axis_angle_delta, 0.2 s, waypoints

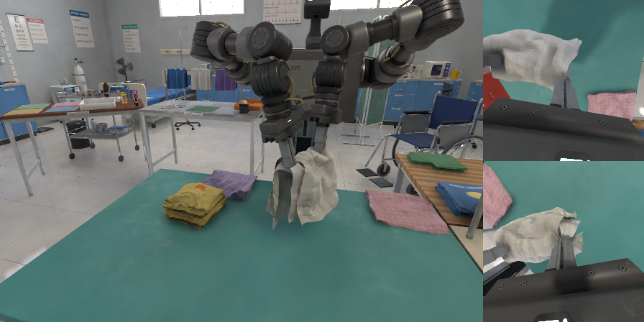R 599 -58 1022, -2 27 -96, 86 -48 -15, 2. L 477 21 1021, 21 -7 -97, -83 51 -22, 2. Base. Camera 1242 -55 1277, -91 -18 -37, -19 98 0

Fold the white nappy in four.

right position: 1.0 -1.6 0.2; rotation: 0.07 0.13 -0.99 7.6; gripper: 0.2
left position: 2.0 0.3 0.3; rotation: 0.37 -0.29 -0.88 9.1; gripper: 0.0
base: 0.0 0.0 0.0
